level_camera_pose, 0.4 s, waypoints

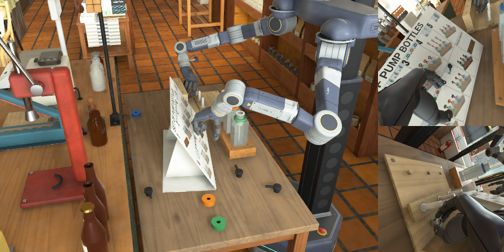R -21 832 1688, -26 94 -23, 67 0 -75, 11, tips 16 35 123, 24 62 125, 7 60 125, -10 40 63, -21 40 56. L 56 716 1116, 0 100 1, 78 0 -62, 57, tips 15 -11 124, 24 -83 126, 7 -83 126, -10 -40 66, -21 -39 60. Base. Camera 861, -1 52 85, 100 2 0
R495708672474594477567500425011t500500500i500500500m500500500r500500500l500500500 L514679529500600501578500438057t500500500i500500500m500500500r500500500l500500500 B500500500

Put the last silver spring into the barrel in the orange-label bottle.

R495698672474594477567500425000t501509497i499494498m499495498r500500496l500500497 L514679529500600501578500438058t500501500r500500499l499500500
